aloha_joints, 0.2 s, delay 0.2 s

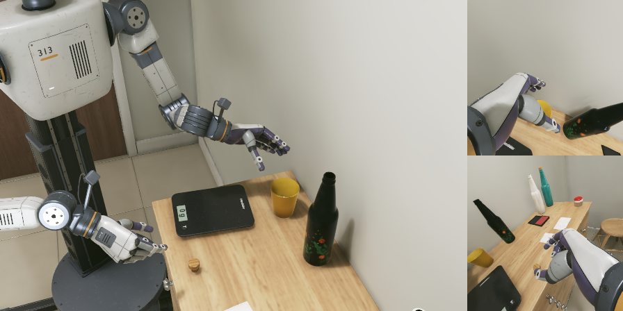R joints 43 49 -63 110 -146 32 -86, 562 -72 166, 9 79 -61, 99 -13 -1, 32, tips 15 14 124, 15 79 125, 7 44 74, -10 40 66, -21 39 60. L joints 12 14 -18 116 141 91 -52, 573 307 198, 86 7 -50, 13 -99 7, 94, tips 15 8 124, 21 -101 126, 4 -101 125, -13 -102 122, -28 -101 104. Torso joints 807. Base. Camera 1207 -421 1004, -56 52 -64, 68 73 -1
[0.204, 0.252, -0.306, 2.032, 2.466, 1.585, -0.905, 0.98, 0.015, 0.008, 0.124, 0.021, -0.101, 0.126, 0.004, -0.101, 0.125, -0.013, -0.102, 0.122, -0.028, -0.101, 0.104, 0.743, 0.855, -1.105, 1.919, -2.545, 0.555, -1.496, 0.34, 0.015, 0.014, 0.124, 0.015, 0.079, 0.125, 0.007, 0.044, 0.074, -0.010, 0.040, 0.066, -0.021, 0.039, 0.060, 0.807, 0.000, 0.000, 0.000]

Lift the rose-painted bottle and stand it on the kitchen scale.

[0.353, 0.270, -0.357, 1.787, 2.544, 1.329, -0.901, 0.98, 0.015, 0.007, 0.125, 0.021, -0.101, 0.126, 0.004, -0.101, 0.125, -0.013, -0.102, 0.122, -0.028, -0.101, 0.104, 0.708, 0.735, -1.176, 1.674, -2.561, 0.367, -1.592, 0.34, 0.015, 0.014, 0.124, 0.016, 0.079, 0.125, 0.007, 0.043, 0.074, -0.010, 0.040, 0.066, -0.021, 0.039, 0.060, 0.807, 0.000, 0.000, 0.000]
